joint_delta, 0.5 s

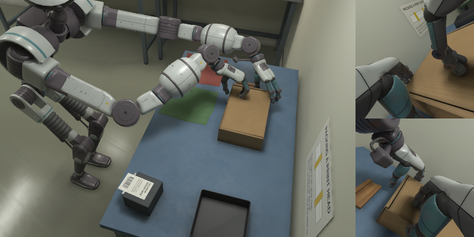R joints 97 5 -55 74 20 -84 51, 940 113 948, 12 -1 -99, 99 -3 12, 49, tips 22 24 153, 30 93 154, 6 93 154. L joints 106 21 -58 36 96 -49 -49, 1088 174 916, 26 -17 -95, -66 68 -30, 105, tips 21 5 154, 30 -120 155, 6 -121 154. Torso joints 386. Base. Camera 998 -1006 1939, -20 65 -74, 96 29 0

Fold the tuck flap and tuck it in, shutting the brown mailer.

R504500503502503494497501t500500500i500499500m500499500 L508497503489501492494499t500500500i501502500m500500500 B500500500
